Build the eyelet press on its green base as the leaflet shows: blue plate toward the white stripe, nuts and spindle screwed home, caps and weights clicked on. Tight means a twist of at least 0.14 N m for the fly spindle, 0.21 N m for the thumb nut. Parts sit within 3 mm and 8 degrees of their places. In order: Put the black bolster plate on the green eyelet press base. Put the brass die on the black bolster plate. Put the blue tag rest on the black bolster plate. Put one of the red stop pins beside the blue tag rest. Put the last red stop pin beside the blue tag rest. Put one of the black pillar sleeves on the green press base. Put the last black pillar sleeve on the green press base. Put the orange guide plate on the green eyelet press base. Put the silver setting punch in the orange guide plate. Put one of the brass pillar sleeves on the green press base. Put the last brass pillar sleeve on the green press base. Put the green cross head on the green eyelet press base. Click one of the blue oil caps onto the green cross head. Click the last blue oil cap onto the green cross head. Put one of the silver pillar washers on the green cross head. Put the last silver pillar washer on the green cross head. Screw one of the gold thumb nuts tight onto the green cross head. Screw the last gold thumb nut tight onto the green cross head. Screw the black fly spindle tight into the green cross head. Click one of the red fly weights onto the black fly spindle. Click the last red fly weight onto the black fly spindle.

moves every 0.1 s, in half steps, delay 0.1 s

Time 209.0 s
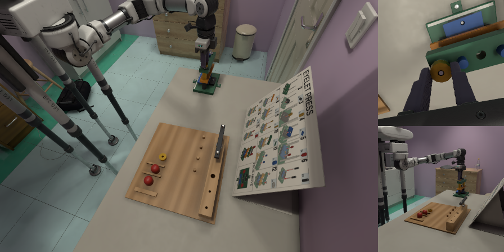C553 R512617422499600499540501592027e442574477

hold
R499500499500492500500
R500500500500452500500
R500500500500410500500
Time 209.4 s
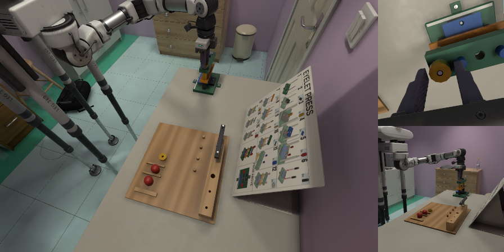C553 R513617422500600500538500592037e442574477

R500500500500386500500
R500500500499382501500
R500500500499382501500
R500500500500382500500
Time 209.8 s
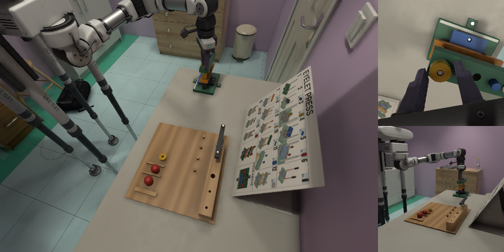C553 R513617422500600500468500595037e442572477

R500500500500380500500
R500500500500380500500
R500500500500380500500
R500500500500382500500
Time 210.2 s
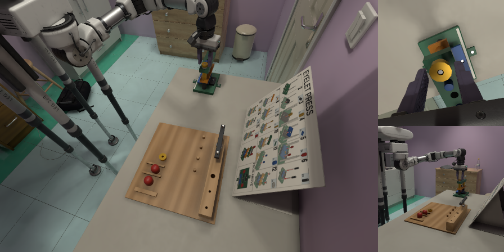C553 R513617422499600500408500539037e441568477

R500498500499382499500
R500498500497382500500
R500500500499380501500
R500500500500380500500
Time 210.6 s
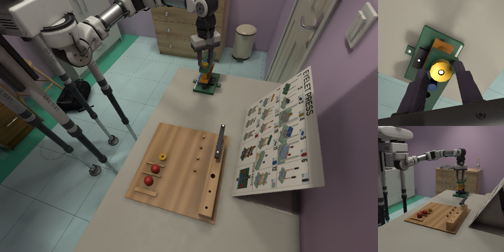C553 R513617422500600499410499457037e440564477

R499500499500382500500
R499500501500382500500
R500500500499382501500
R500498500500380500500
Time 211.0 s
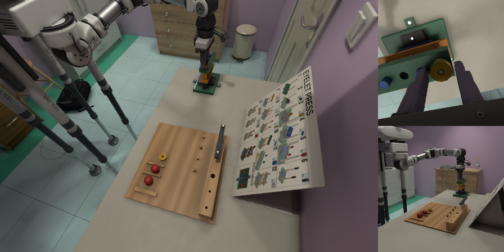C553 R512617422500600499473499404037e439560476

R500500500500380500500
R500500500500382500500
R500500500500382500500e500498500
R501498499500382500500
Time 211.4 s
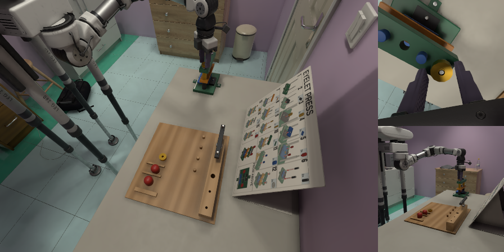C553 R512617422500600499554500416037e438554475

R500500500499380501500e502512504
R500500500500380500500e500508503
R500502500500382500500
R500500500500390500479
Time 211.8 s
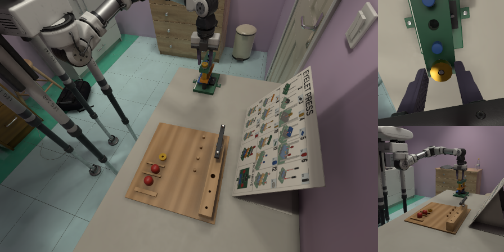C553 R512617422500600499599500485037e439555475

R500498500500428500500
R500500500500470500500
hold
R500500500
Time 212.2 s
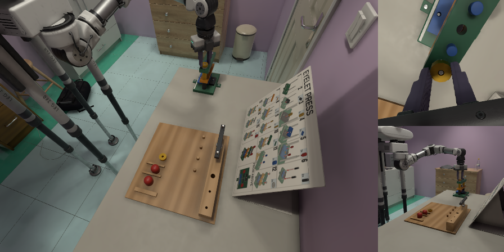C553 R512617422500600500593500537028e438552474

hold
R500500500500508500500
R500500500500548500500
R500500500500590500500
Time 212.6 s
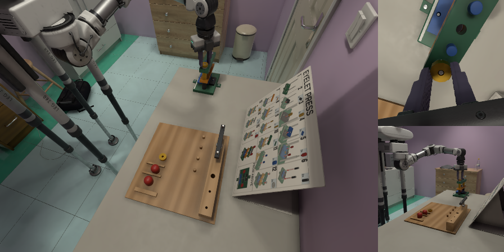C553 R512617422500600500595500533027e438552474

R500500500500614500500
R500500500500618500500
R500500500500618500500
R500500500500618500500
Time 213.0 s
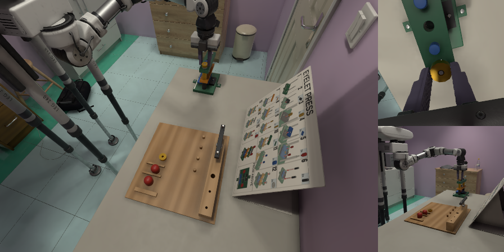C553 R513617422500600499589500455027e439557475

R500500500500620500500
R499500501500620500500
R499500501500618500500e506532505
R499500501501618499500
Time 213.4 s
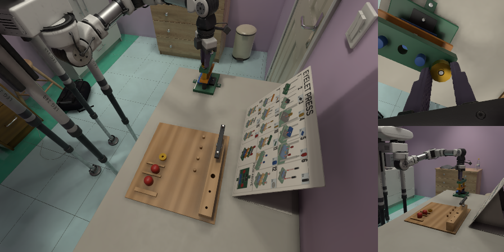C553 R513617422499600499526499403027e440562476

R499500501501620499500
R499500501500620500500
R499500501500618500500
R499500501500618500500
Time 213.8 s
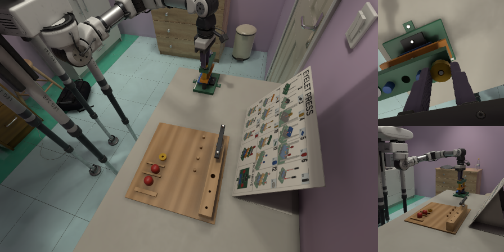C553 R513617422500600499445499417027e441567477

R499500501500620500500
R500500503501620499500
R500500503501618499500
R500500503501618499500
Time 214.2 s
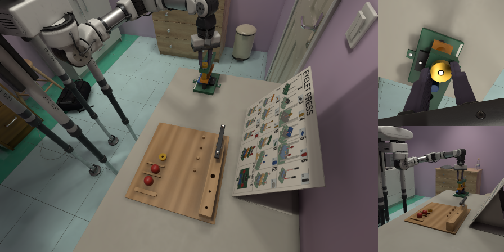C553 R513617422500600499401499486027e441570477

R500500503501618499500
R500500503501618499500
R500500503501620499500
R500500503501620499500
